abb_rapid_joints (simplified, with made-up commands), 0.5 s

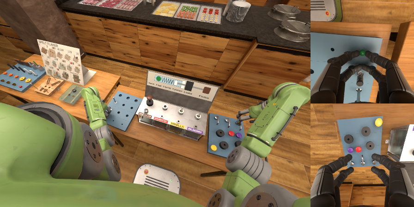R joints 24 -3 70 49 112 158 0, 494 -379 236, 0 0 -100, 4 100 0, 46, tips 18 -31 147, 18 31 146, -18 31 146, -18 -31 146. L joints 44 -5 49 47 144 111 8, 395 500 38, 0 0 -100, 4 100 0, 10, tips 18 13 145, 18 -13 145, -18 -6 143, -18 6 143. Torso joints 778. Base. Camera 100 20 831, 52 16 -84, 28 -96 0
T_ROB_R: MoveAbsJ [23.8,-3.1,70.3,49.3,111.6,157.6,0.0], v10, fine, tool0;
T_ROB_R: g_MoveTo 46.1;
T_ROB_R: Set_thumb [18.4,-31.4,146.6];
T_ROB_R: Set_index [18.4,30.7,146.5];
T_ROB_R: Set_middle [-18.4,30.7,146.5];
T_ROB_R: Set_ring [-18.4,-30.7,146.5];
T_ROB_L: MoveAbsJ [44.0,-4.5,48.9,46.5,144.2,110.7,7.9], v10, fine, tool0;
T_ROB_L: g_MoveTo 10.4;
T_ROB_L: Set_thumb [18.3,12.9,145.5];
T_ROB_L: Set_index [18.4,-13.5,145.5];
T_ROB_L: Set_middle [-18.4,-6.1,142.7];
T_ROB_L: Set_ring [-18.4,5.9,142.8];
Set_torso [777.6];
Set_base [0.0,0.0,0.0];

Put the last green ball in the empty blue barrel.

T_ROB_R: MoveAbsJ [23.8,-3.1,70.3,49.3,111.7,157.5,-0.1], v10, fine, tool0;
T_ROB_R: g_MoveTo 46.3;
T_ROB_R: Set_thumb [18.4,-31.2,146.6];
T_ROB_R: Set_index [18.4,31.4,146.5];
T_ROB_R: Set_middle [-18.4,31.4,146.5];
T_ROB_R: Set_ring [-18.4,-31.4,146.5];
T_ROB_L: MoveAbsJ [39.1,-11.4,57.2,51.6,139.1,120.2,7.8], v150, fine, tool0;
T_ROB_L: g_MoveTo 0.0;
T_ROB_L: Set_thumb [18.3,5.5,143.1];
T_ROB_L: Set_index [18.4,-3.3,141.9];
T_ROB_L: Set_middle [-18.4,-3.2,141.9];
T_ROB_L: Set_ring [-18.4,2.7,142.1];
Set_base [0.1,0.0,0.0];
